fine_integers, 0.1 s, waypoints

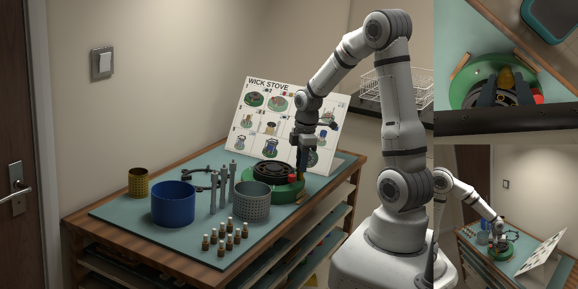R 427 -178 110, 0 -1 -100, -69 72 0, 27. Base. Camera -226 1359 815, 50 -79 -36, -83 -55 5
42657,-17784,11005,11736,-29107,72,2708,0,0,0

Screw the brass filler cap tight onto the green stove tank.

42843,-17688,11023,-2506,-31327,61,2181,-2,0,0
